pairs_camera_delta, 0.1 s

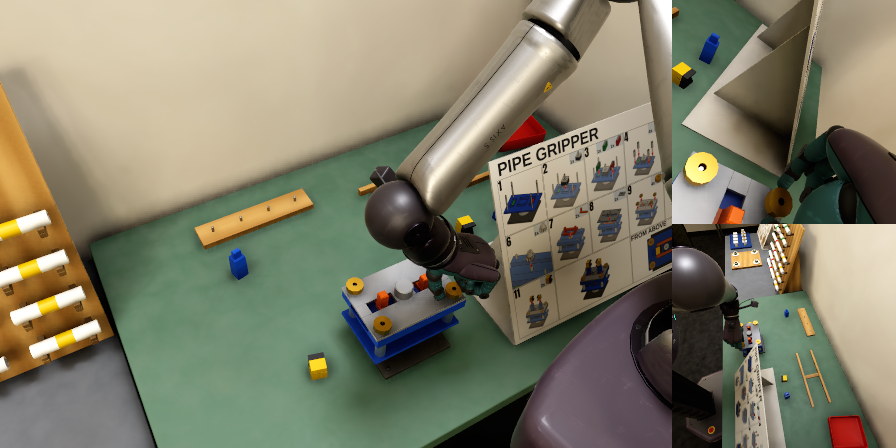R 169 92 843, -1 68 73, 94 -25 24, 15, tips 16 25 124, 15 68 125, 7 43 69, -10 41 61, -22 40 55. Camera 807, 0 -68 -73

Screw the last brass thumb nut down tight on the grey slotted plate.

position x=+0 y=+0 z=-1 rotation rx=+0.2 ry=-24.8 rz=-27.4 grip=+1 thumb thumb_x=+0 thumb_y=+0 thumb_z=+0 index index_x=+0 index_y=+0 index_z=+0 middle middle_x=-1 middle_y=+1 middle_z=+4 ring ring_x=+0 ring_y=-2 ring_z=+4 little little_x=+0 little_y=-1 little_z=+4
